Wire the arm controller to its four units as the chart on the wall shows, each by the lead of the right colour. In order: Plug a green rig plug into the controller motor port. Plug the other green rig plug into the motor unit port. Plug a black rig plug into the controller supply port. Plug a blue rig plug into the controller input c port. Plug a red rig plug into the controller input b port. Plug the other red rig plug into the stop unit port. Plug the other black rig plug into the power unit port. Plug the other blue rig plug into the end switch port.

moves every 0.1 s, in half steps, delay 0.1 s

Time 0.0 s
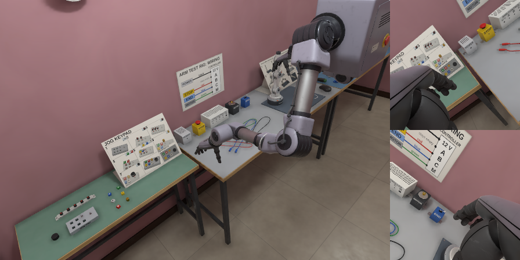C535 R623670644500600500436500577096t515488623i526605624m505606625r484606622l460602603e681644561 L496703488500600500564500423096t515512623i526395624m505394625r484394622l460398603e567632415

hold
Rm500498500
Rm500481499r501490501l500498501
Rm500456485r504458494l505476507
Rm500444462r505436467l511447495
Ri500499500m500457456r504447447l512439467
Rm500481467r501476456l508460453
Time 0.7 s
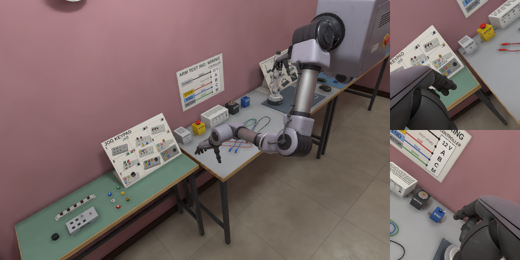C535 R623670644500600500436500577074t515488623i526605625m505548592r489543593l471550599e681644561 L496703488500600500564500423096t515512623i526395624m505394625r484394622l460398603e567632415

Rm500495486r500496477l502488464
Ri500501500m500499493r500499493l499501484
Ri500499501m500500496r500500495l500501494
R501504499499504501500t500503501i499492501 L500494506500502503500
R504510496496510504500t500507501i499488501 L498482513500504506500
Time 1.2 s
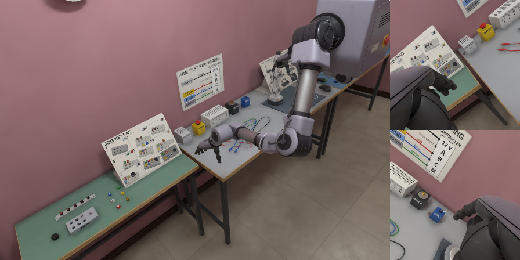C535 R623670644500600500437500577070t515488623i526602625m505544575r489540567l473538560e681644561 L496702489499600500564500423096t515512623i526395624m505394625r484394622l460398603e567632415

R506518492491518505500t500510501i499487500m500500499 L496470520502506509500
R508524488488524508500t500511501i499489500 L496464525502506511500
R509532483487532512500t500511500i499490500 L496458528502508514500
R515538481485538516500t500511500i499490500 L497452532504508516500
R517544477485544519500t500511500i499489500 L496444534504508516500
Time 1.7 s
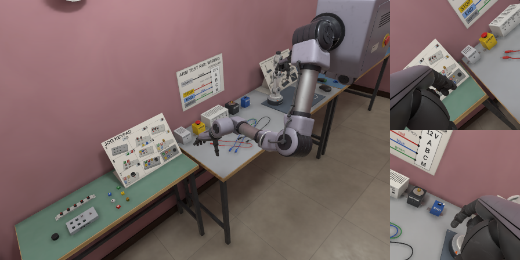C535 R625677641491599491455504589047t515503625i524585626m505544574r489540567l473538560e683645557 L495693495489599502559508419096t515512623i526395624m505394625r484394622l460398603e567632415

R518546475485544519500t500511500i499489500 L498440534505508517500
R517548474488546522500t500511500i499489500 L498434534505508520500
R517548474489546524500t500509500i500495500 L500434533505508520500
R518548473492546524500t500508500i500495500 L500434530505508520500
R518548473493546525500t500508500i500497500 L500432530505508520500
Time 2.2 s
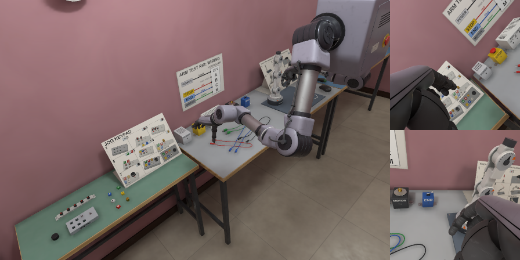C535 R629690633464593489498511599023t515519625i523571626m505544574r489540567l473538560e690647544 L493674505471595508549522416096t515512623i526395624m505394625r484394622l460398603e567633415

R517546471496544525500t500503499i499492498r500500499l500500499 L504434526503506519500
R515544472497544524500t501519495i498478493m500500497r500500497l500500498 L505436523505504517500
R512538475499538520500t500501500i500501500m500499500r500500499l500500499 L505442520505504517500
R510534478501532518500t500506499i500498500 L504444516505504517500
R508526485502524514500t499493502i501512504m500500502r500500502l500500501 L505452514504504513500
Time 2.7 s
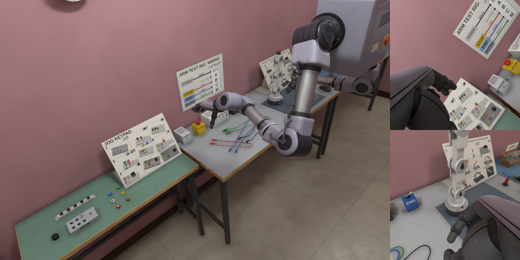C535 R632701627444583504531516594008t515529623i522562624m505543574r489540565l473538559e692648531 L494657511456589513541533415096t515512623i526395624m505394625r484394622l460398603e568633416

R505520487501518510500r500500501 L504460510504502510500
R502510493500512506500 L502474509504502507500
R503504497i500502500 L501490504
hold
hold
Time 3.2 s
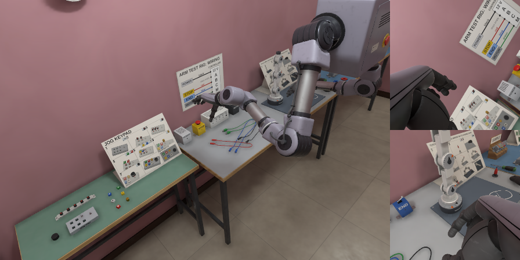C535 R632703625441580510538518591015t515525624i522567625m505544574r489540566l473538559e691648528 L494651513452586516538537415096t515512623i526395624m505394625r484394622l460398603e567633416

hold
B501500504
B504500514
B509500527
B514500540
B518500553
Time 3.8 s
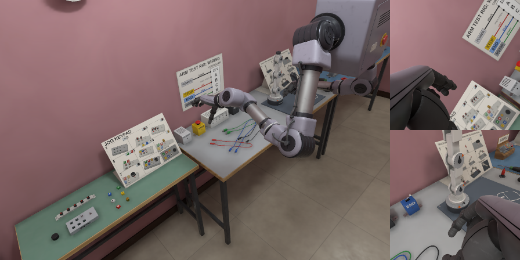C535 R620703627440580505532517593015t515525624i522567625m505544574r489540566l473538559e686648534 L491651505451586512544537418096t515512623i526395624m505394625r484394622l460398603e571633414

B520500562
B522500570
B524500574
B524500574
B524501573
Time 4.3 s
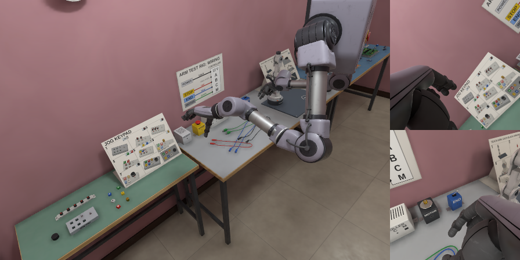C535 R578703627441580490507517598015t515525624i522567625m505544574r489540566l473538559e665648553 L483651476449586500563537432096t515512623i526395624m505394625r484394622l460398603e584633407

B524501572
B522500566
B518500557
B514500546
B510500532
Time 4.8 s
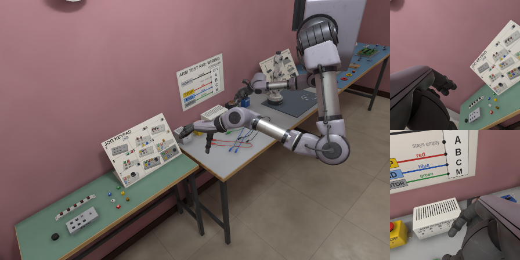C535 R540703617445580477484517597015t515525624i522567625m505544574r489540566l473538559e642648565 L483651448451586488577537448096t515512623i526395624m505394625r484394622l460398603e596633405

B506500519
hold
L501500499
R500500500
hold
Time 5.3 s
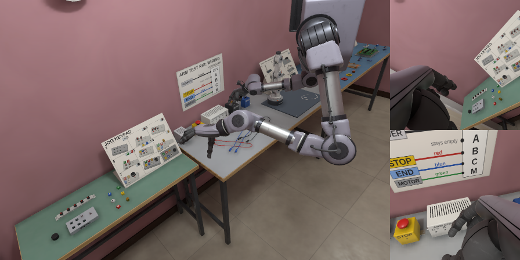C535 R535703615445580475481518597015t515525624i522567625m505544574r489540566l473538559e639648567 L484651444451586486579537450096t515512623i526395624m505394625r484394622l460398603e598633404

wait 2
R500502500 L500502500
R500508500e500508500 L500508500e500508500
R500518500e500520500 L500518500e499520499
R500530500e500532500 L500530500e499532499
R500540500e500538500 L500540500e501540501
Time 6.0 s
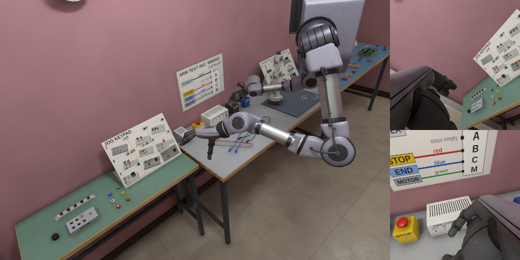C535 R535706615445580475481518597015t515525624i522567625m505544574r489540566l473538559e639650567 L484654444451586486579536451096t515512623i526395624m505394625r484394622l460398603e598635405

R500550500e497542500 L500550500e504544507
R500552500e497542500 L500554500e504546507
R500548500e500542500 L500548500e503544503
R500540500e500542500 L500540500e500540500
R500540500e500542500 L500540500e500540500
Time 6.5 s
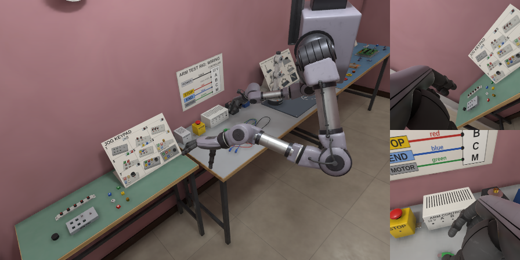C535 R535719615445580475481518597015t515525624i522567625m505544574r489540566l473538559e638660567 L484667444451586486579537451096t515512623i526395624m505394625r484394622l460398603e599647406

R500540500e500542500 L500540500e499540499
R500540500e500542500 L500540500e499540499
R500542500e500542500 L500542500e500542500
R500542500e500542500 L500542500e500542500
R500542500e500542500 L500542500e500542500
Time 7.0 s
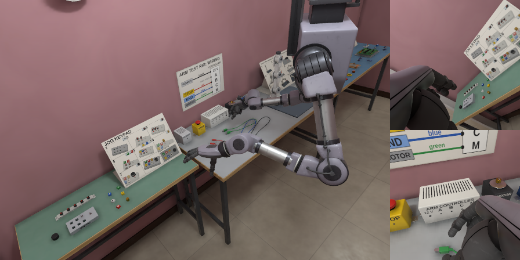C535 R535731615445580475481518597015t515525624i522567625m505544574r489540566l473538559e638674567 L484680444451586486579537451096t515512623i526395624m505394625r484394622l460398603e599660406

R500538500e500540500 L500538500e499540499
R500542500e500542500 L500542500e500542500
R500540500e500542500 L500540500e499540499
R500540500e500542500 L500540500e499542499
R500538500e503540500 L500538500e499540499
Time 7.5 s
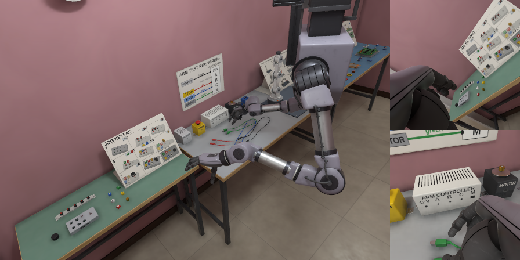C535 R535742615445580475481518597015t515525624i522567625m505544574r489540566l473538559e638685567 L484690444451586486579537451096t515512623i526395624m505394625r484394622l460398603e599671406

R501536501e503540500 L500536500e499538496
R501526501e504538502 L500526500e495532491
R500514500e503522500 L500512500e496518493
hold
hold
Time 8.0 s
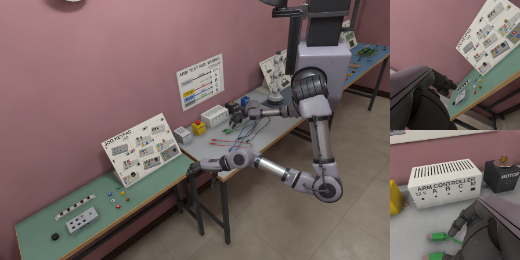C535 R535748615445580475481517597015t515525624i522567625m505544574r489540566l473538559e639692567 L484696444451586486579536450096t515512623i526395624m505394625r484394622l460398603e598678404

hold
L500502500
hold
R493506495500498500500
R485518489500496500500
R478526485500494500500
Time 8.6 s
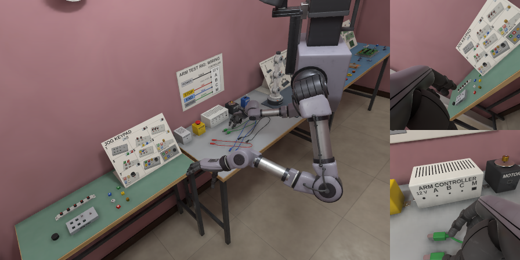C535 R534750614446580474480518596015t515525624i522567625m505544574r489540566l473538559e637693566 L484696444451586486579537451096t515512623i526395624m505394625r484394622l460398603e598678405

R477528483500492500500
R481526488
R489524494
R496520498
R500518500
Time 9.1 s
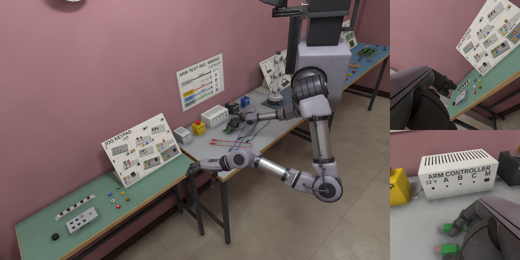C535 R529756611447580472476518596015t515525624i522567625m505544574r489540566l473538559e632693564 L484696444451586486579537451096t515512623i526395624m505394625r484394622l460398603e598678405

R501514499
hold
R501504499500498500500i500501500
hold
Rt501504500i500498500
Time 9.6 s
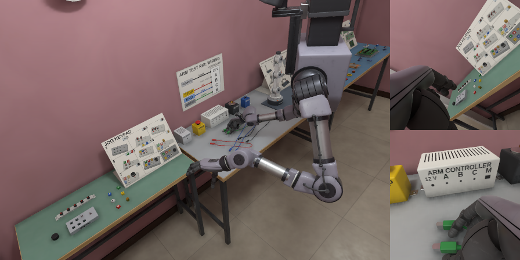C535 R530758611447580472475517595015t515525624i522566625m505544574r489540566l473538559e631693564 L484696444451586486579537451096t515512623i526395624m505394625r484394622l460398603e598678405

Ri500497500
Rt500505500
Rt500504500i500496500
Rt500504500
Rt500503500i500497500
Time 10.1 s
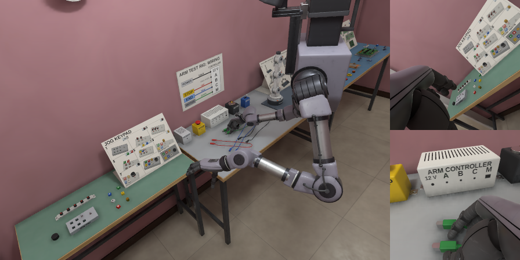C535 R530758611447580472475517595006t515531624i522562625m505544574r489540566l473538559e631693565 L484696444451586486579537451096t515512623i526395624m505394625r484394622l460398603e598678404

Rt500504500i500496500
Rt500504500
Rt500504500i500496500
Rt500501499i500499499
Rt501505498i500495498m500500498r500500499l500500499
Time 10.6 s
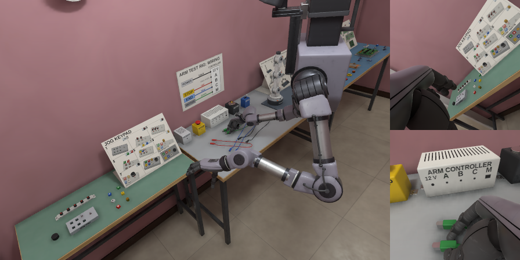C535 R530758611447580472475517595002t515534625i521559626m505544574r489540566l473538559e631693565 L484696444451586486579537451096t515512623i526395624m505394625r484394622l460398603e598678404

Rt501510496i499491496m500500497r500500497l500500497
Rt501511497i499490497m500500497
Rm500500497r500500497
Rt502509498i499490497m500500497r500500497l500500498
Ri499490496m500500497l500500498
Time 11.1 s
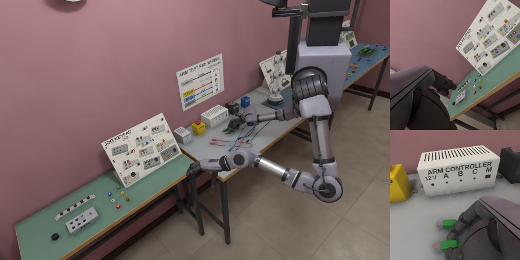C535 R530758611447580472475517595000t514536624i521558625m505544570r489540562l473538556e631693565 L484696444451586486579537451096t515512623i526395624m505394625r484394622l460398603e598678405

Rm500500497r500500497l500500498
R500498500t503512496i499487495m500500497r500501497l500500498
R500492500t503514495i499487495m500500497l500501498
R500484500496504498500t503515495i499486495m500500497r500501497l500501498
R500478500493508495500i499486494m500500497r500501498l500501498
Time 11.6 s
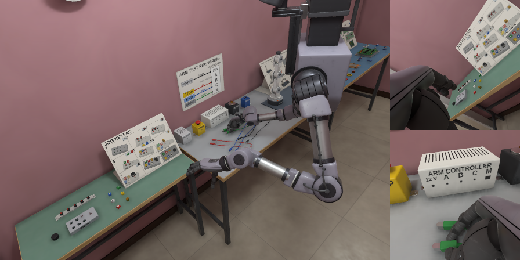C535 R530756611447580471476518595000t514536624i521558625m505544565r488541558l473538553e632693565 L484696444451586486579537451096t515512623i526395624m505394625r484394622l460398603e598678405

R500468500488514492500
R499454499481520491500
R500446503474524489500m500501499r500501499l500501499
R504446507469530487500
R509460516465534488500
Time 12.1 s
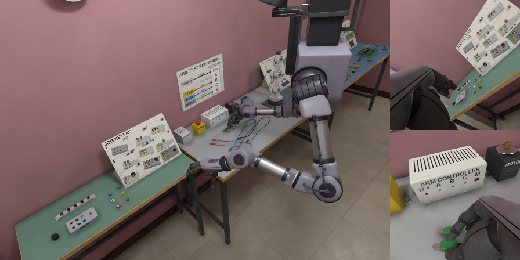C535 R530746611448579467494535594000t514536624i521557625m505544563r488542556l472539551e631694565 L484696444451586486579537451096t515512623i526395624m505394625r484394622l460398603e598678404

R516482523462534488500
R520496531459536491500
R522500534461536495500
R524502532459536497500
R524504532460536498500
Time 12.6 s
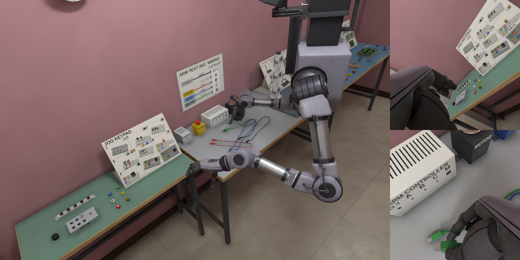C535 R535742618439568459528567569000t514536624i521557625m505545563r488543556l472540551e632691583 L484696444451586486579537451096t515512623i526395624m505394625r484394622l460398603e598678404

R524502532460536501500
R524502529462536505500
R524504529461536508500
R524504529461536511500
R523506528464536514500
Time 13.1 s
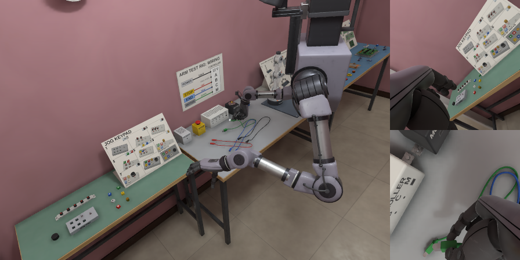C535 R540742626422549461541587528000t514536624i521557625m505545563r488543556l472540551e641682601 L484696444451586486579537451096t515512623i526395624m505394625r484394622l460398603e598678404

R524508527464536517500t505514495i499486494l500501500
R523512522465536521500
R520516522466538522500
R517516519471536521500
R516516518472534523500
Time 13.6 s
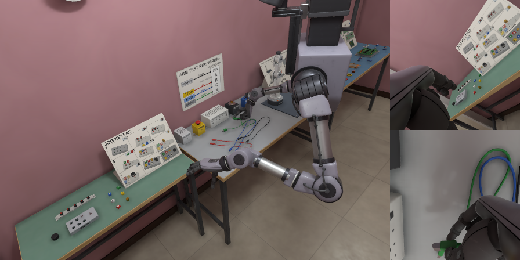C535 R545745633405523480526596486000t515536624i521557625m505545563r488543556l472541551e650674609 L484696444451586486579537451096t515512623i526395624m505394625r484394622l460398603e598678404

R516514515476530522500
R512512513482524519500
R509510510487518515500
R507508507491514511500
R504504504495508507500
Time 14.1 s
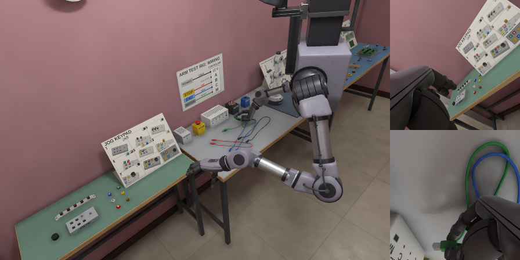C535 R548747637400506498506594467000t515536624i521557625m505545563r488543556l472541551e652673609 L484696444451586486579537451096t515512623i526395624m505394625r484394622l460398603e598678404

hold
R500500500
hold
hold
R491504508
R478510523497498500500
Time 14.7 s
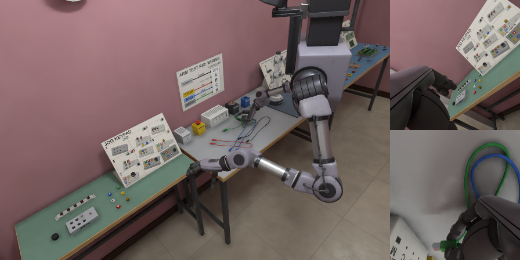C535 R548747637400504499504594467000t515536624i521557625m505545563r488543556l472541551e651673610 L484696444451586486579537451096t515512623i526395624m505394625r484394622l460398603e598678405

R466512537496496501500
R458514546496494498500
R463514542496494498500
R470510533497496500500
R479506522499498499500
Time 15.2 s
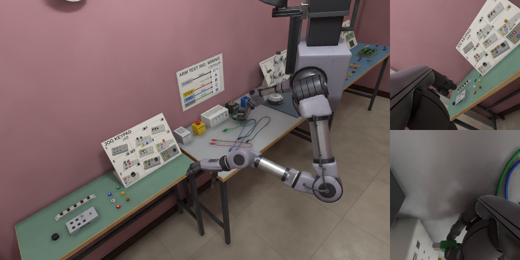C535 R539750646400504495506593464000t515536624i521557625m505545563r488543556l472541551e637676612 L484696444451586486579537451096t515512623i526395624m505394625r484394622l460398603e598678405

R487504515
R490502512
R490500512
R492498510
hold
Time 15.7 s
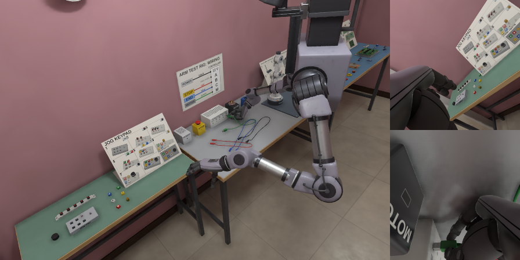C535 R535751650400505494506593463000t515536624i521557625m505545563r488543556l472541551e629677613 L484696444451586486579537451096t515512623i526395624m505394625r484394622l460398603e598678405

hold
hold
R496498504t504519493i499481492
R493498507t506532485i498469483m500500501r500500501l500499501
R490496509t507540477i497461474
